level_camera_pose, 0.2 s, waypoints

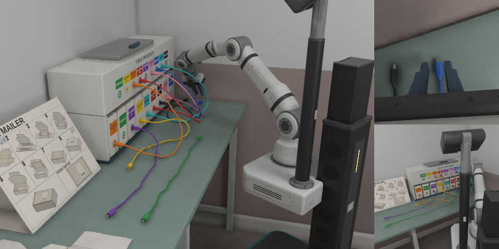R 64 651 2206, 33 86 38, 85 -10 -52, 24. Base. Camera 713, 0 35 94, 100 0 0
R516663802533586538585490448024 B500500500

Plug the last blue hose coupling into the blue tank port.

R516664801534586538585489449024
